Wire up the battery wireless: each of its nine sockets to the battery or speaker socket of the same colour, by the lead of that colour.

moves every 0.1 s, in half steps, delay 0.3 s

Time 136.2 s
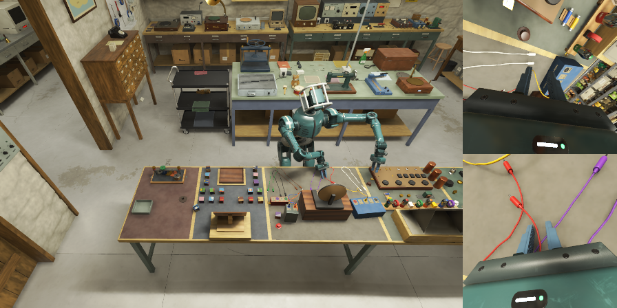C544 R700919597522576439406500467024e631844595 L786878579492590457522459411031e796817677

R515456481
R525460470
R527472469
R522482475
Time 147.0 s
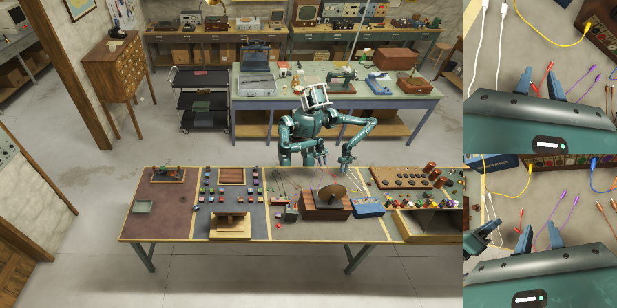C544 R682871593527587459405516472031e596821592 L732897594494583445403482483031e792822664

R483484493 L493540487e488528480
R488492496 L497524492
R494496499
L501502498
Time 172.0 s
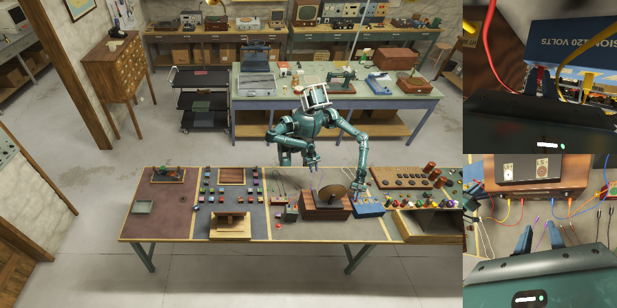C544 R656860566523589460404515477032e571803606 L735899524471557423594502466016e765833631

R482512500 L507482517
R463526501 L515464537
R436544501497502501500e450524526 L525442565
R417558500496504503500 L531430579502504496509
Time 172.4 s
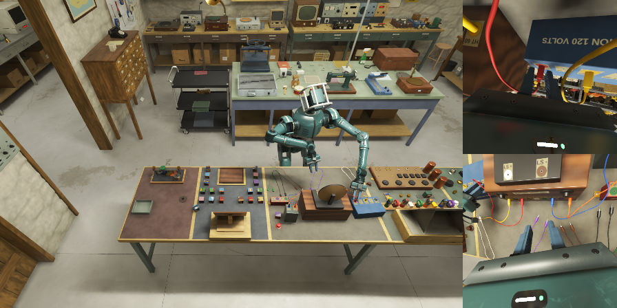C544 R656861566523589460404515477032e571803606 L735898525471558423594502466022e765832632

R404564502496504503500 L531430570506518480500e531410552
R400570502496506503500 L526442550510532464500
R400570498495508504500 L522450532511540456500
R400570498495508506500 L524454524514544451500
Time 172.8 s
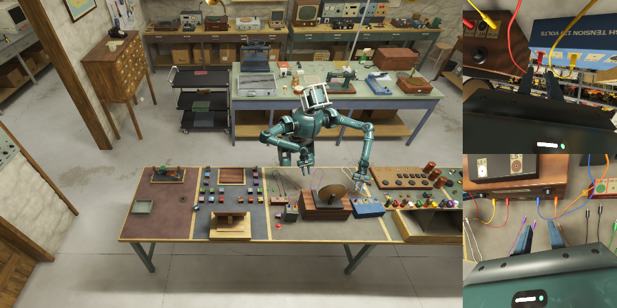C544 R641871566521588458403513478032e561808611 L741885539471559425593499464030e773815639

R399570499492510507500 L526452523512544450500e505480516
R399568499491514509500 L525452522512544450500e511496514
R401568496486520511500e467544555 L529454522512542450500e509500509
R409566493483522511500 L528456519511540452500e504502505
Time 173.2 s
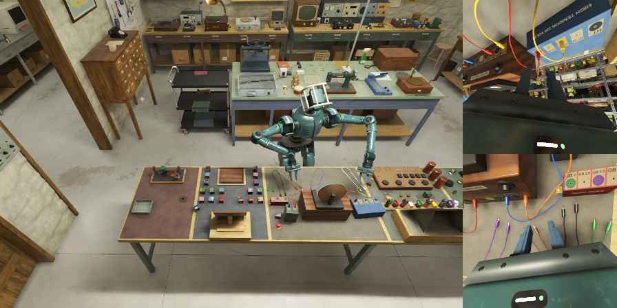C544 R619887566516587454402509483032e546820624 L746874546473574439573474437031e775803646

R441564487489516508500 L523464516510534460500e502502501
R478554482495506504500 L516474513509526471500
R497538485499502502500 L511486506506516480500
R500522491 L504492502503508490500
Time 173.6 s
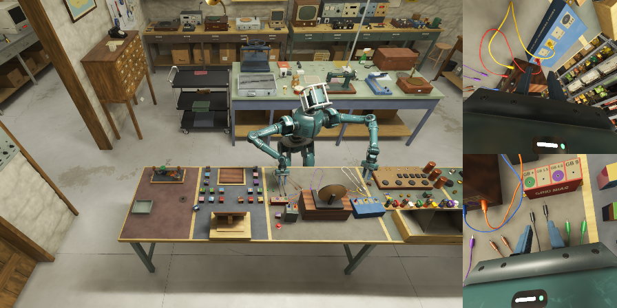C544 R598902565503583444400501497032e539829636 L752863550486587452537459416031e777802649

Re504506497 L501496503502504496500
R500502500
hold
hold
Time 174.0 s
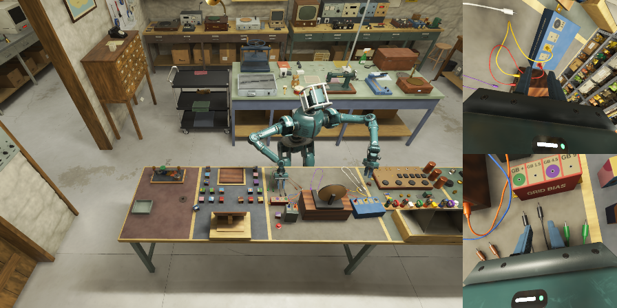C544 R597909562501582443400500499032e541830632 L754860552492590456522459412031e776801648

R500512487
R499526472
R499536463
R496540460
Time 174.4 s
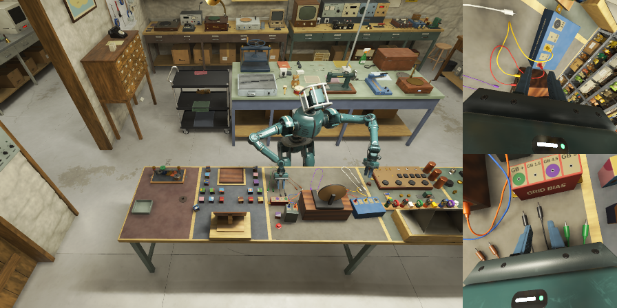C544 R597909562501582443400500499032e541831632 L754860552492590457522459411031e776801648

R497534467
R499526479
R501518489
R502510496
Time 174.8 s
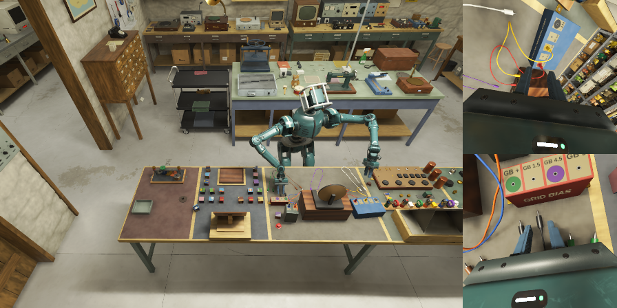C544 R596917554501582443400500499032e545832625 L754860552492590457522459411031e776801648

R500506500500500500468
hold
hold
hold
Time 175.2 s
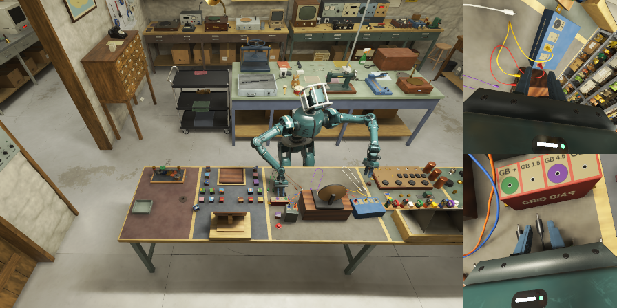C544 R596920552501582443400500499032e547834622 L754860552492590456522459411031e776801648

hold
hold
hold
hold
hold
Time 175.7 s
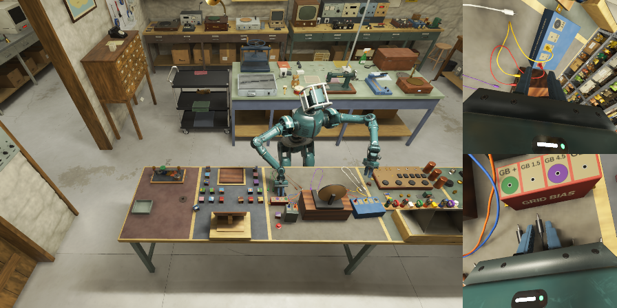C544 R596920552501582443400500499019e547834623 L754860552492590457522459411031e776801648

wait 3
R499484502 L496500498499500502500
R500458504 L491500500500500504500
R501422507 L487500504501500507500
R502396513 L484500505502500510500
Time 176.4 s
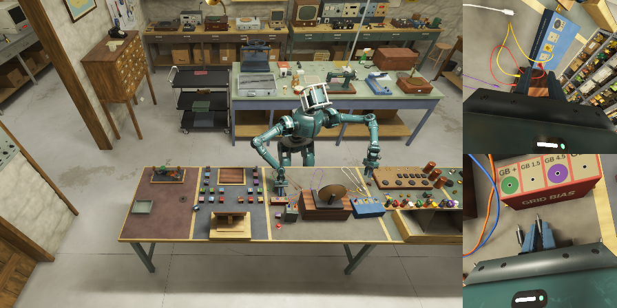C544 R596920552501582443400500499012e547834623 L754860552492590457522459411031e776801648

R504382513498500499500 L478500504501500512500
R504380513 L472500506502500514500
R504378513499500502500 L467500508502502517500
R506376514499500502500 L464500508502502517500
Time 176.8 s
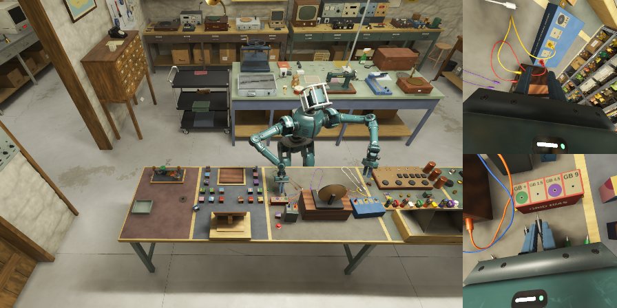C544 R597904554501582443400500499012e543830629 L751860553488589457524461411031e776801648

R506378514497502501500 L459500510503500520500
R505378516 L454498510504500522500
R507380517497500501500e501476503 L454498510504502522500
R509380518496500500500 L452500509504502522500
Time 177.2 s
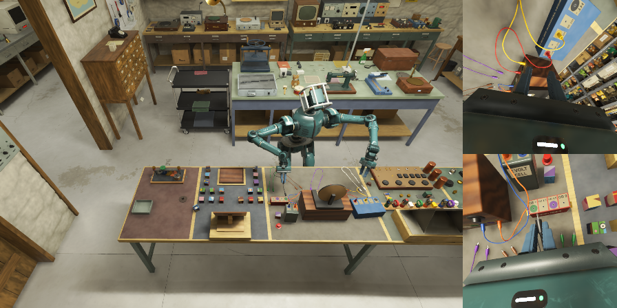C544 R598877557501581442400500498012e539827636 L744860554477588458528465411031e777803649

R508378520496502500500 L452500511504502522500
R508380524494502499500 L453500512505502521500
R509380527491502500500 L453496512507502522500
R510382532488502501500e513460489 L453498512506502523500
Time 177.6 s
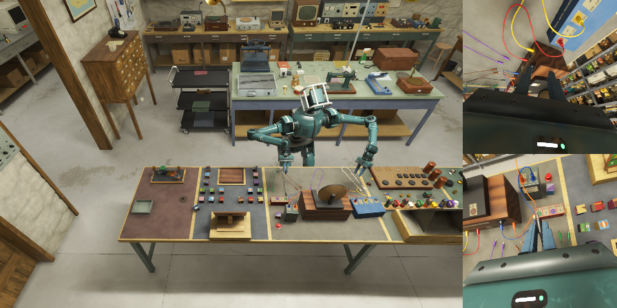C544 R599850561500580439400500499012e539823637 L734860556462584461532473409031e778806648

R515388541484502501500e513458493 L454498510505502521500
R518390552478504502500e512458495 L457498509505502521500
R520392558470504502500e513460498 L461496509506502519500
R521392560461506502500e512458502 L466498509507502517500
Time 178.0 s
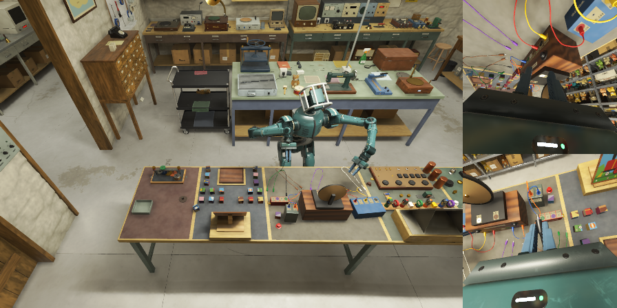C544 R601824568500576435400500500012e541816634 L724859559448578466535482408031e779809648

R519388555456506502500e514454503 L469498508505502516500
R514382546456506502500e519450503 L474498507504502513500
R513378540454506501500e521450502 L482498504503500511500
R511374535453506503500e522450505 L485500503503500508500
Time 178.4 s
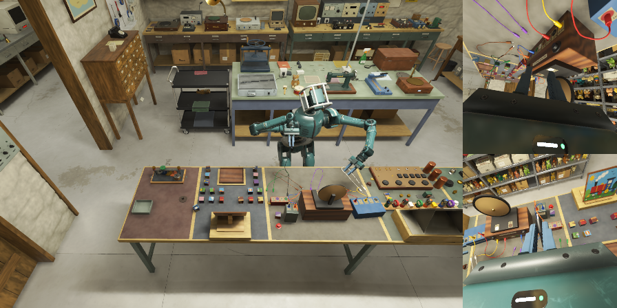C544 R605800580496559419400498504012e544807634 L715859561437572470535492407031e779813646

R509374530456506502500e524450506 L487500502502502505500
R509380525463504501500e525454504 L492500503503502504500
R503400515477502501500e522462505 L495500502501500503500
R500428504e518472505 L495500502501500503500
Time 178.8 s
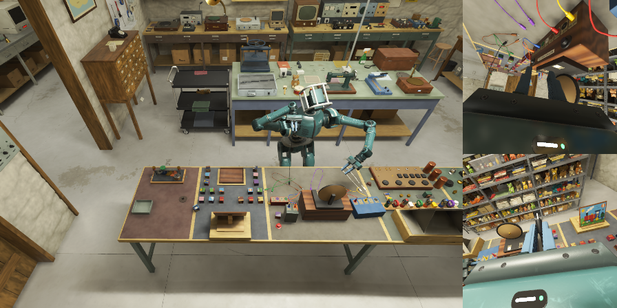C544 R608773590491528404400499509012e548796635 L710859562431567472535497406031e779815646

R500456500 L495500502501500503500
R501478498498500499500 L496500500
R501490498
hold
